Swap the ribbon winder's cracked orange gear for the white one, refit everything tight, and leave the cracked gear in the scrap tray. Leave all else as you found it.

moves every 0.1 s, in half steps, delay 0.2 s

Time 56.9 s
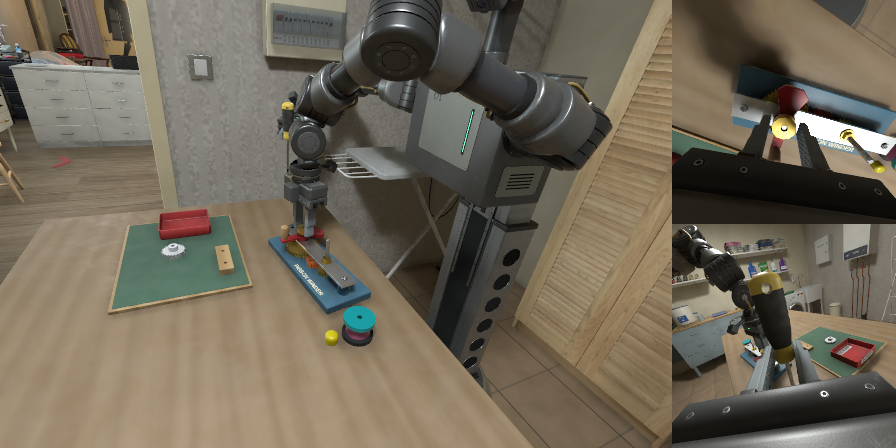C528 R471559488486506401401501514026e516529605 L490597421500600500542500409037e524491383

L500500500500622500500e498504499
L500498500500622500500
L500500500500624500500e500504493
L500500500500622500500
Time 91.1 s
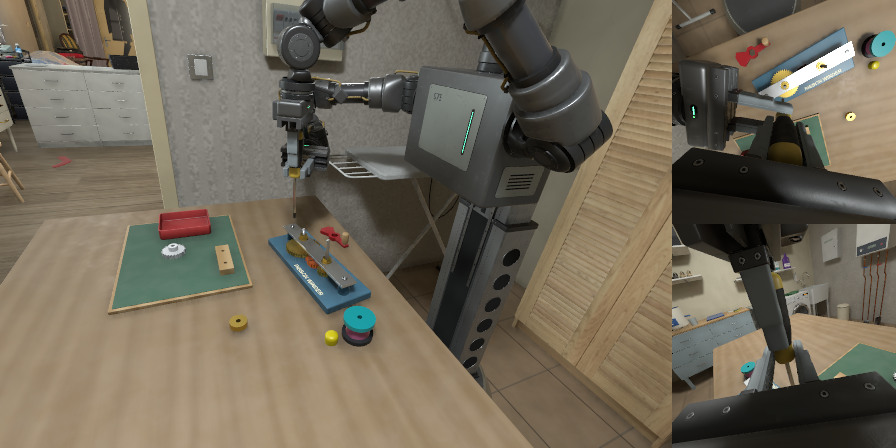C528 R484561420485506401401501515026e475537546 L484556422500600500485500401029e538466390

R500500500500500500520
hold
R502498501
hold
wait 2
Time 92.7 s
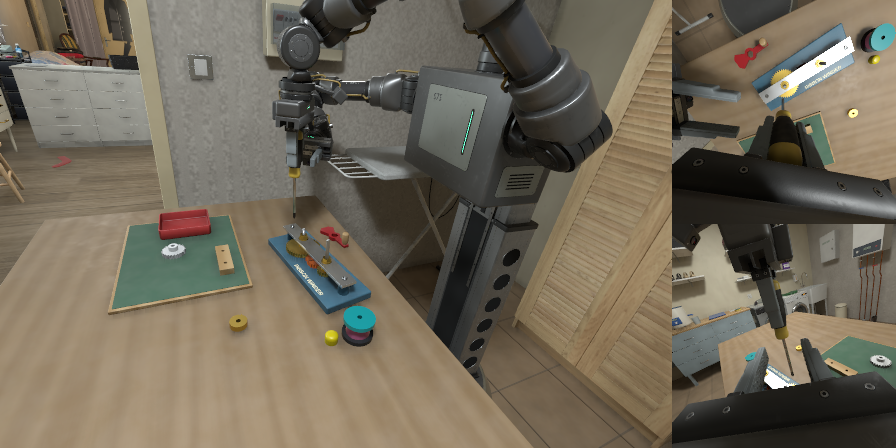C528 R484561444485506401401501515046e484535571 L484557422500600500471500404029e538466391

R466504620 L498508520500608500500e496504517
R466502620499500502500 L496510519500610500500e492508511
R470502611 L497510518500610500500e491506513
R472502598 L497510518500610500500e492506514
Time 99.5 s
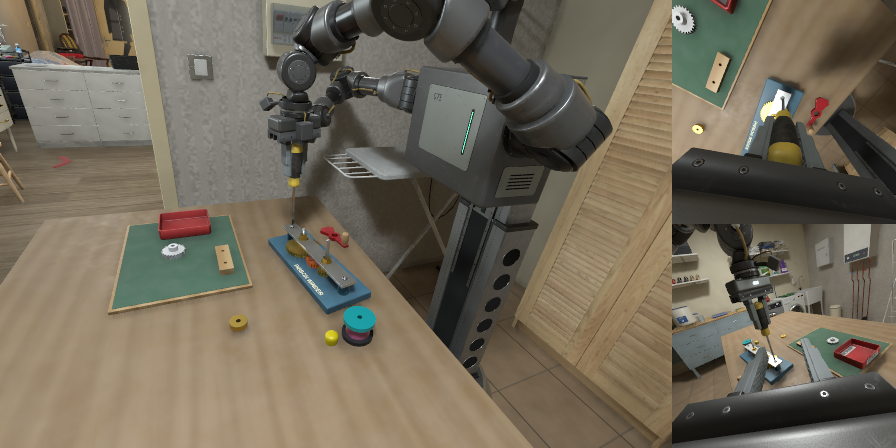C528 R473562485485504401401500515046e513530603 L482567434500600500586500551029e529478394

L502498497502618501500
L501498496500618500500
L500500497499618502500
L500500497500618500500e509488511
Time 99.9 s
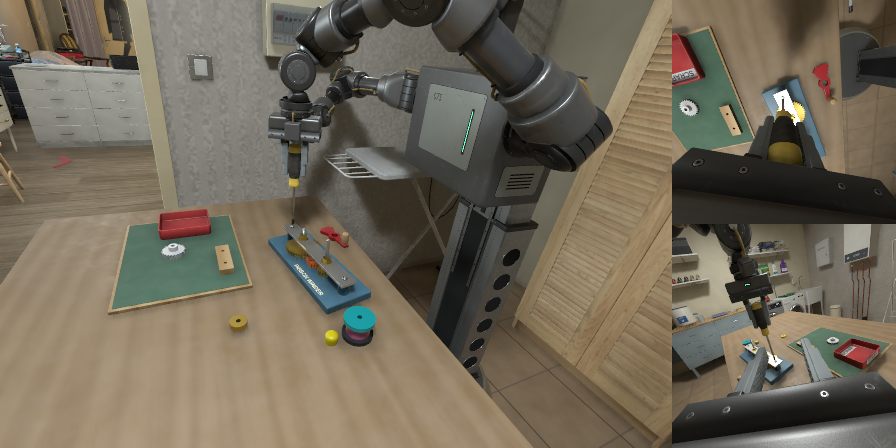C528 R473562485485504401401500515046e513530603 L483567434500600500597500474029e531473397

L498500499502620501500e503496502
L500500497500618500500e498504496
L498500496500618500500
L498500499500618500500e500500500
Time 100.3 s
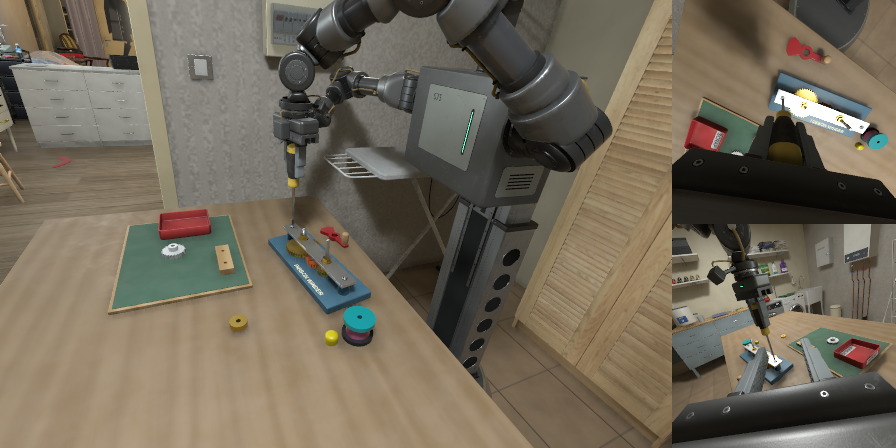C528 R473562485485504401401500515046e513530603 L482567434500600500549500413029e532472398

L497498500502618501500e500502497
L497498500502618501500e496506495
L496498499500620500500e499502502
L497498500500620500500e499500504
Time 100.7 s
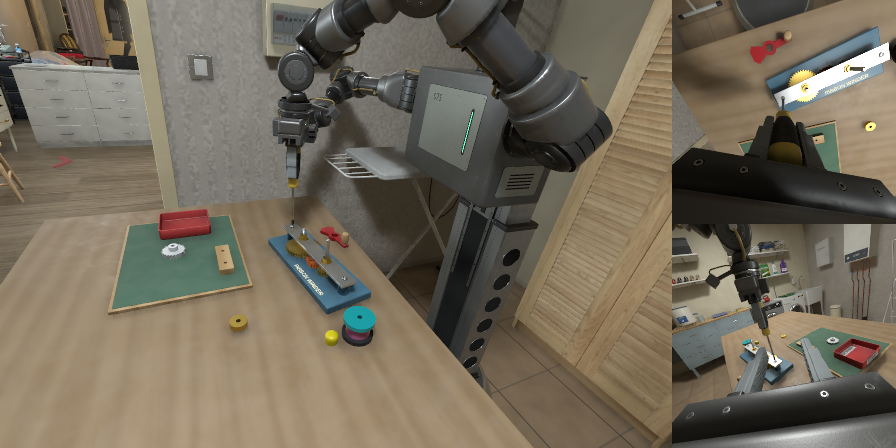C528 R473562485485504401401500515046e513530603 L482567433500600500472500404029e532472398

L499500502500618500500e500500503
L499500502500618500500e500500500
L499500502500618500500e498502499
L499500502500618500500e498504499
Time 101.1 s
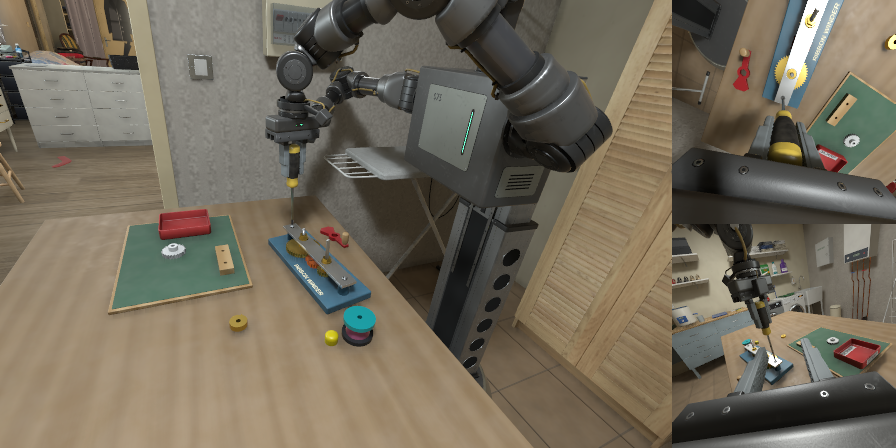C528 R473562485485504401401500515046e513530603 L481567433500600500412500453029e532473399

L500504500500594500500
L500514500500552500500
L502516501500492500500
L501512498500436500500
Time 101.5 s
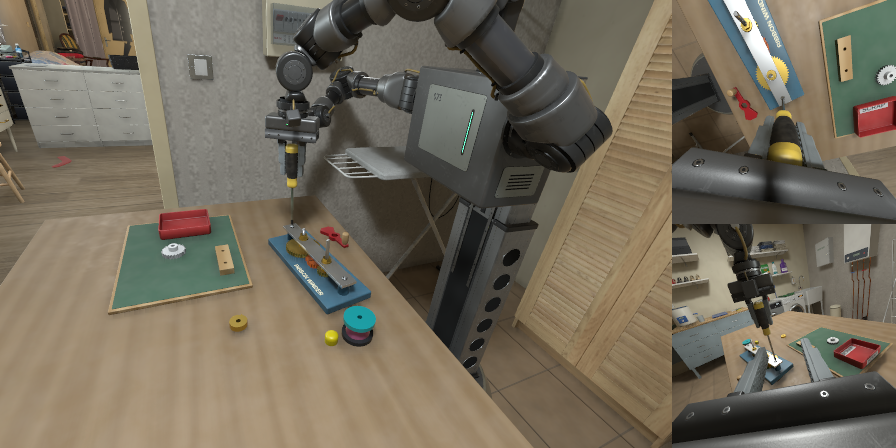C528 R473562485485504401401500515046e513530603 L481568434500600500402500521029e532473399

L501508498502398501500
L501508496502384501500
L501508496500380500500
L501508498501380498500
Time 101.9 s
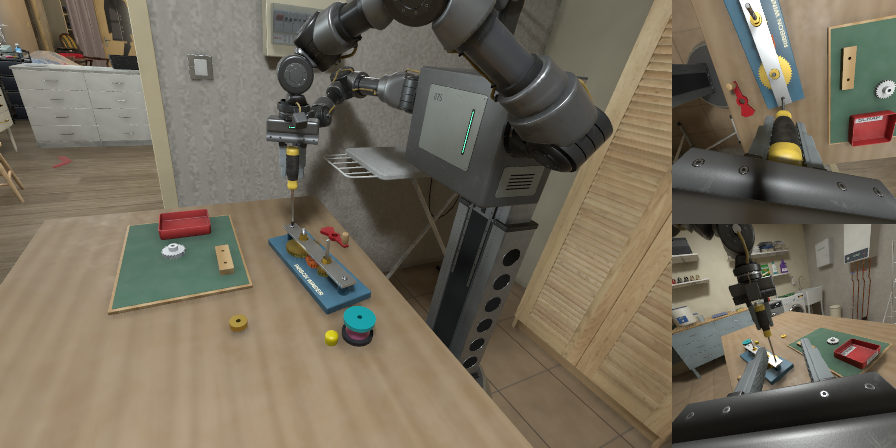C528 R473561485485504401401500515046e513530603 L481568434500600500403500478029e530476396

L501508498500378500500
L503508500500380500500
L503508500502380501500e488524482
L503508500503378500500e490522483
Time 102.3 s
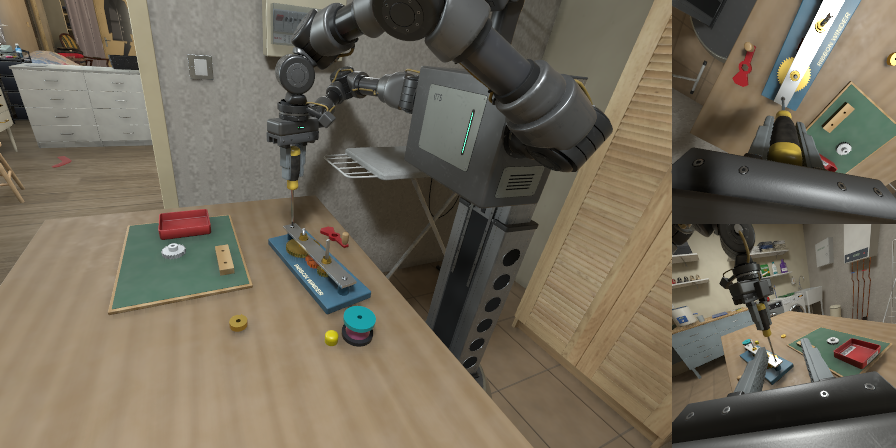C528 R473562485485504401401500515046e513530603 L482568433500600499447499415029e527482393

L503508500503378500500e492518487
L502508501501380498500e493514493
L502508501500380500500e497506498
L500508503500380500500e497504500
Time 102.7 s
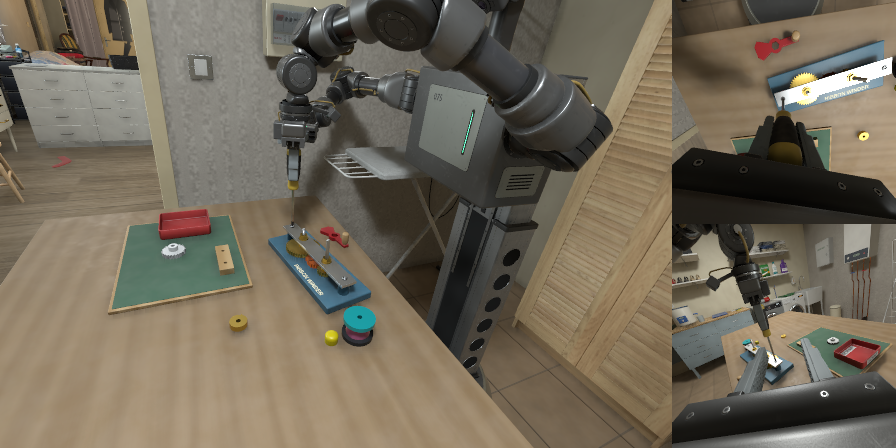C528 R473562485485504401401500515046e513530603 L482568433500600500524500403029e526484391

L500508503500378500500e499502502
L500508503501378498500e497506500
L499508502501380498500e497506500
L499508502501380498500e497506500
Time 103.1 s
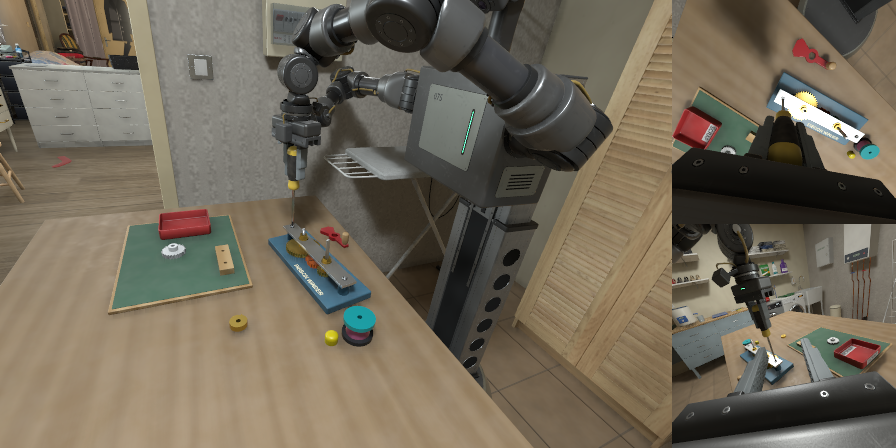C528 R473561485485504401401500515046e513530603 L483568434500600500586500449029e526484391

L499508502500378500500e498504503
L499508502500378500500e496506502
L498508503500380500500e496506502
L497508500501380498500e498504503
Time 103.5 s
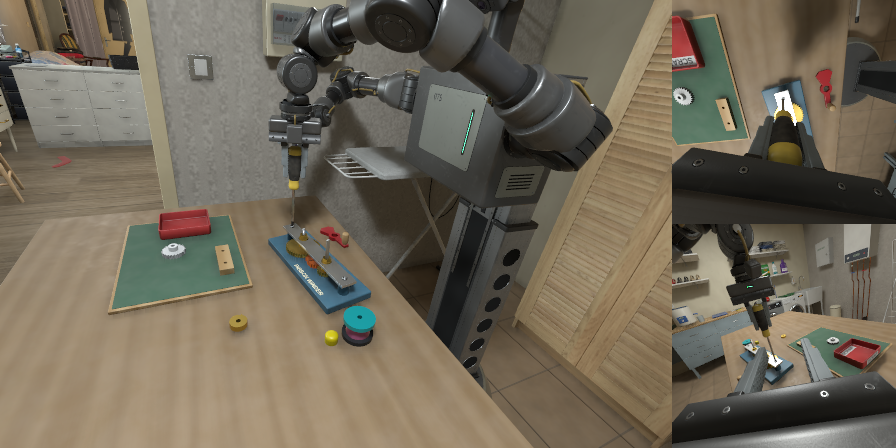C528 R473561485485504401401500515046e513530603 L482568434500600500596501527029e526484392

L497508500501380498500e497508500
L497508500501380498500e495510497
L497508500500404500500e497504500
L500508500500446500500
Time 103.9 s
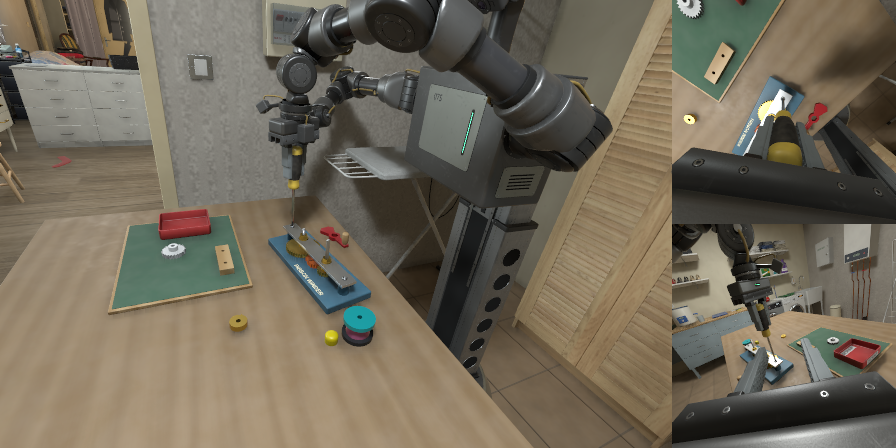C528 R473562485485504401401500515046e513531603 L482568435500600500548500587029e525484392

L500508500
hold
hold
L500498500
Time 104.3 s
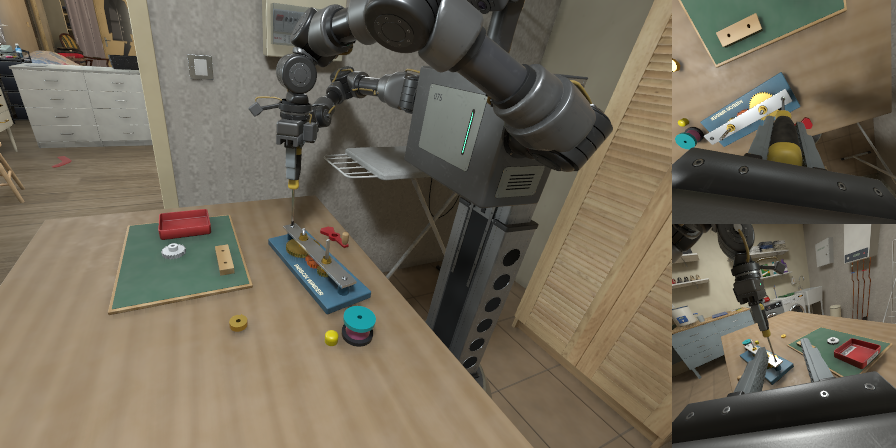C528 R473561485485504401401500515046e513530603 L482568435499600499517501598029e525484393

L500490500503506500500
L503488500503542500500
L503492500500584500500
L506496499500612500500e515470513
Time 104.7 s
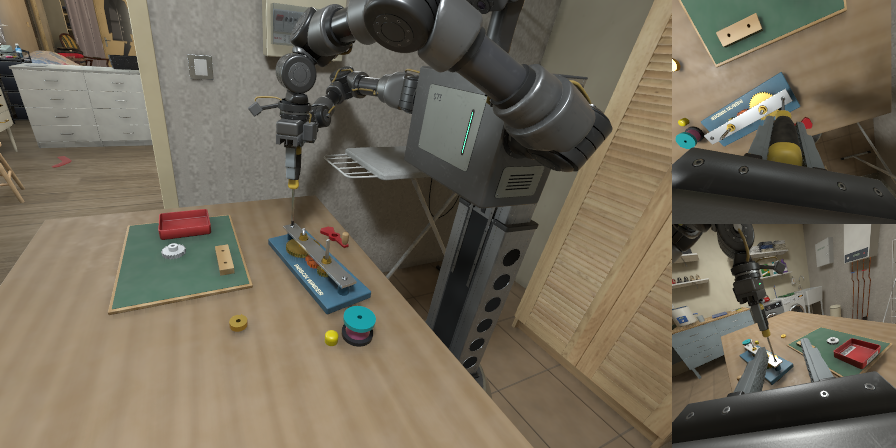C528 R473562485485504401401500515046e513530603 L482567435500600500521500598029e526483392

L503498500500618500500
L501498498500618500500
L502500497500616500500
L502500497500618500500e517472514
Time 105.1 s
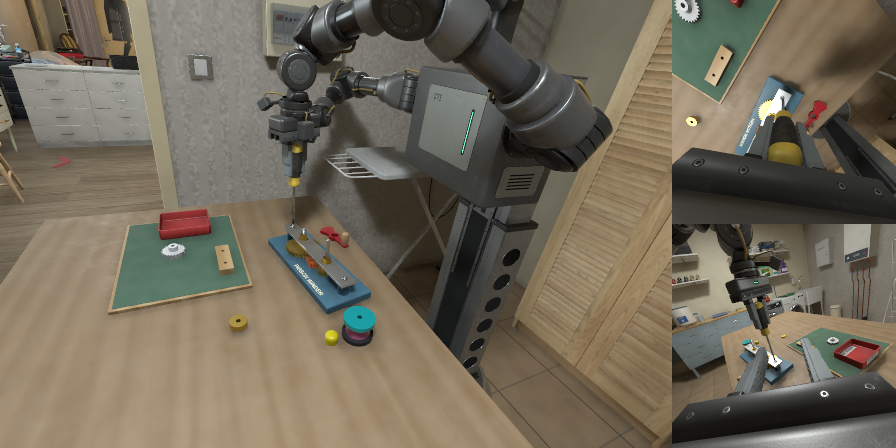C528 R473561485485504401401500515046e513530603 L482567435500600500581500559029e529478395

L502500497502618501500
L502498497502618501500
L501498496500618500500
L500500497499616502500e509488511
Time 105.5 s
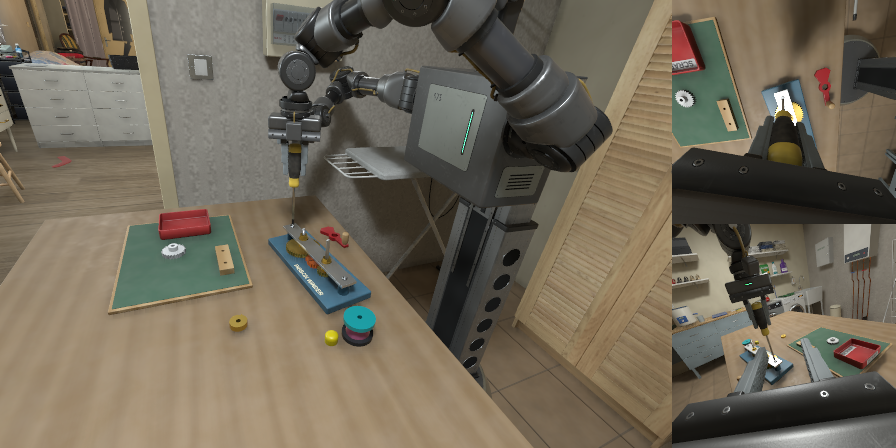C528 R473562485485504401401500515046e513530603 L483567434500600500599500484029e532473397

L498500499499618502500e503496502
L498500499502620501500e499502494
L500498497500618500500e500502497
L498500496500618500500e498502499
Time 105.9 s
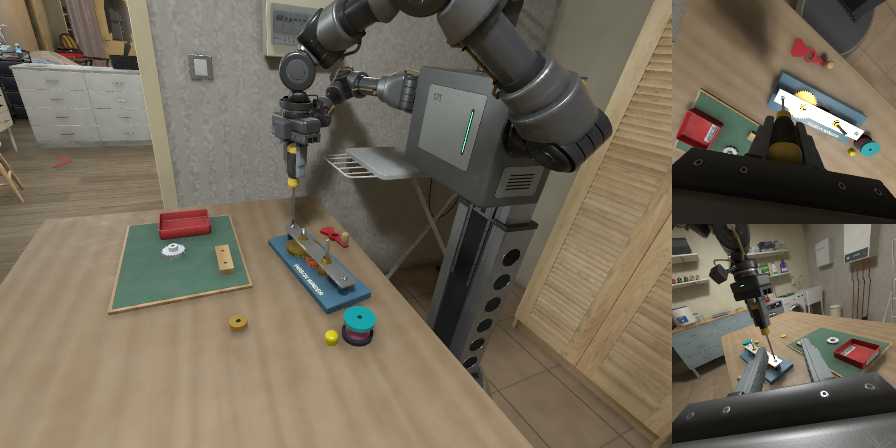C528 R473562485485504401401500515046e513530603 L482567434500600500557500418029e532472398

L498500499500618500500e499502502
L497500500500618500500e499500502
L497500500500618500500e499502502
L497498500500618500500e498502499
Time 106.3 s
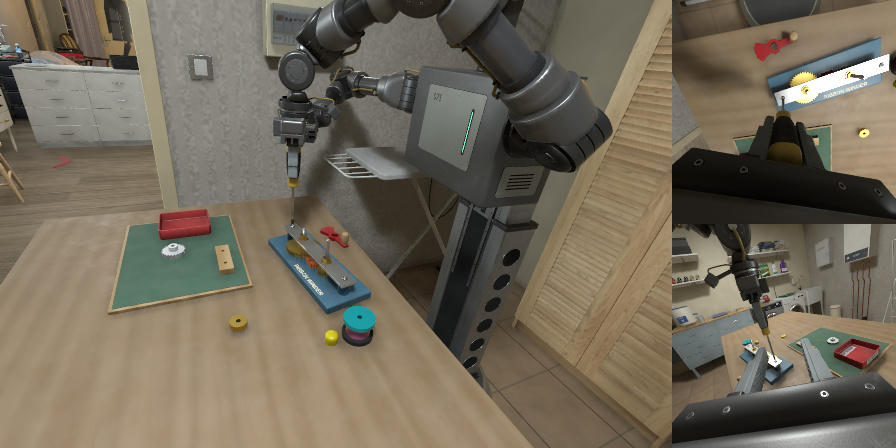C528 R473562485485504401401500515046e513530603 L482567433500600500482500402029e532472398

L497500500500618500500
L497498500500618500500e502498504
L499498502500620500500e498502499
L500498503500620500500e496506495
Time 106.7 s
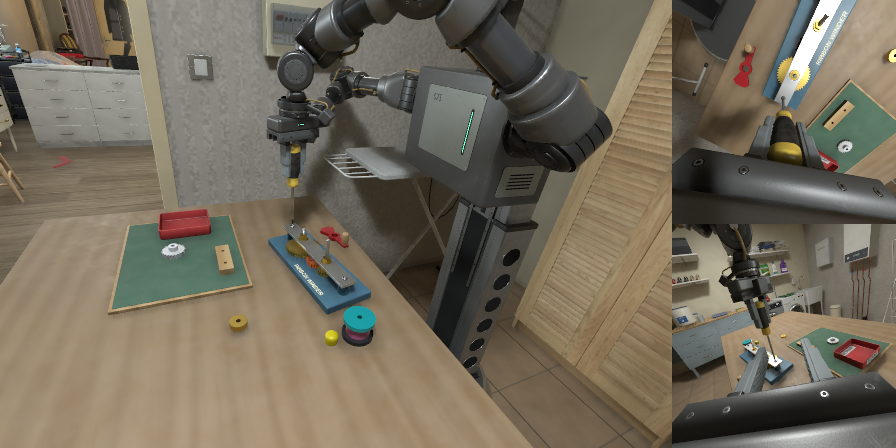C528 R473562485485505401401500515046e513530603 L481567433500600500417500444029e532472400

L499502502500610500500
L500510500500572500500
L502516501500526500500
L503514500500462500500
